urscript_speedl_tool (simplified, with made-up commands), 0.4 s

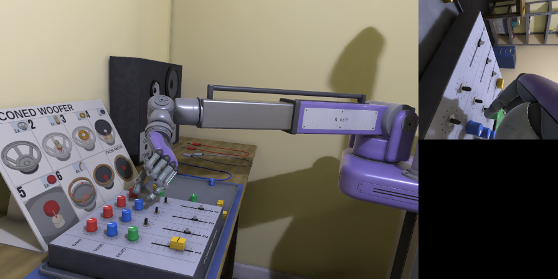R -121 248 554, -46 70 -54, 77 2 -64, 12, tips 16 25 122, 16 72 123, 7 33 77, -8 29 69, -17 31 61. Camera 332, 2 22 98, 100 -7 0

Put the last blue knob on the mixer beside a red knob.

speedl(in_tool([0.142, -0.036, -0.161, 0.02, 0.00, 0.02]), a=5)
rq_move(219)
set_thumb([-0.003, 0.001, 0.000])
set_index([-0.002, -0.005, 0.000])
set_middle([0.000, 0.001, 0.011])
set_ring([-0.002, 0.004, 0.016])
set_little([-0.001, 0.000, 0.010])
